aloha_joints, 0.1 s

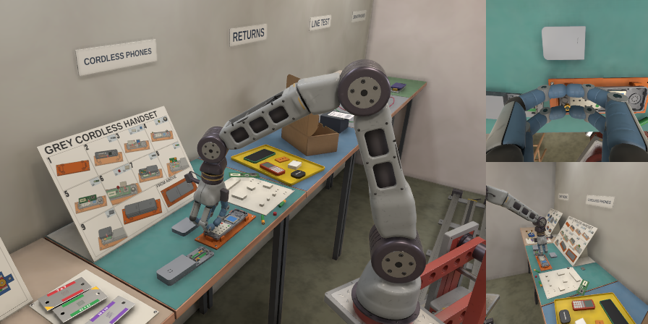R joints 43 13 110 -3 51 112, 676 -346 841, 4 -10 -99, -89 -46 1, 0, tips 18 -7 130, 18 6 130, -18 10 131, -18 -10 131. Torso joints 178. Base. Camera 1078 524 1467, -46 -79 -41, -87 50 2
[0.749, 0.229, 1.917, -0.054, 0.898, 1.947, 0.00, 0.018, -0.007, 0.130, 0.018, 0.006, 0.130, -0.018, 0.010, 0.131, -0.018, -0.010, 0.131, 0.178, 0.000, 0.000, 0.000]

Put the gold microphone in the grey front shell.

[0.744, 0.242, 1.926, -0.051, 0.872, 1.951, 0.00, 0.018, -0.006, 0.129, 0.018, 0.003, 0.128, -0.018, 0.006, 0.129, -0.018, -0.006, 0.129, 0.178, 0.000, 0.000, 0.000]
